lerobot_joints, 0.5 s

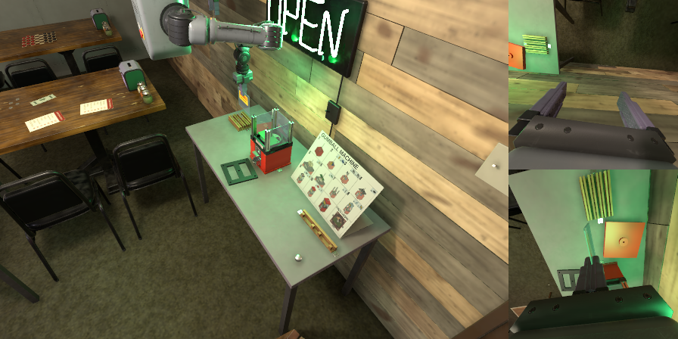R joints 82 17 -111 110 -70 -16 -94, 351 -50 1030, 2 1 -100, 100 9 2, 2. L joints -12 122 4 107 -70 27 117, 395 506 1294, 0 0 -100, 0 100 0, 94. Torso joints 626. Base. Camera -184 -1399 1854, 29 66 -70, 91 -41 0
{"right_j1.pos": 82.2, "right_j2.pos": 17.3, "right_j3.pos": -110.7, "right_j4.pos": 109.8, "right_j5.pos": -70.2, "right_j6.pos": -15.7, "right_j7.pos": -94.1, "right_grip.pos": 2, "left_j1.pos": -12.0, "left_j2.pos": 122.3, "left_j3.pos": 4.2, "left_j4.pos": 107.3, "left_j5.pos": -70.5, "left_j6.pos": 27.1, "left_j7.pos": 116.7, "left_grip.pos": 100, "t1.pos": 626.3, "forward.pos": 0.0, "left.pos": 0.0, "turn_left.pos": 0.0}

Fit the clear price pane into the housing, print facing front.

{"right_j1.pos": 100.0, "right_j2.pos": 35.9, "right_j3.pos": -113.7, "right_j4.pos": 127.5, "right_j5.pos": -70.8, "right_j6.pos": -4.5, "right_j7.pos": -96.0, "right_grip.pos": 0, "left_j1.pos": -12.1, "left_j2.pos": 122.3, "left_j3.pos": 4.3, "left_j4.pos": 107.3, "left_j5.pos": -70.6, "left_j6.pos": 27.1, "left_j7.pos": 116.7, "left_grip.pos": 100, "t1.pos": 626.0, "forward.pos": -0.2, "left.pos": -0.1, "turn_left.pos": 0.0}
